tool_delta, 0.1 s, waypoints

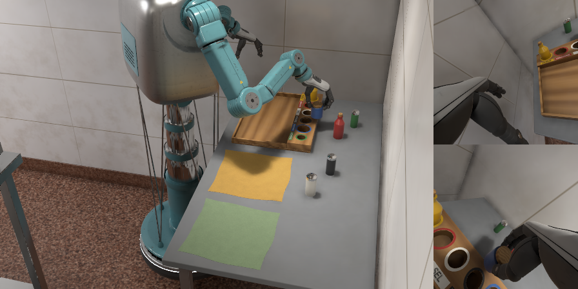R 349 1037 1752, 1 100 1, 99 -1 -11, 37, tips 15 19 124, 21 72 126, 4 71 125. L 100 980 2075, 1 100 1, -91 1 -42, 96, tips 15 12 123, 21 -106 124, 4 -106 125. Base. Camera 1147, -2 57 82, 100 3 0

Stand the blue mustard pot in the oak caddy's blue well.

R455458503501500507486t502527493i499482496m500490497 L500500500499500500500 B500500500
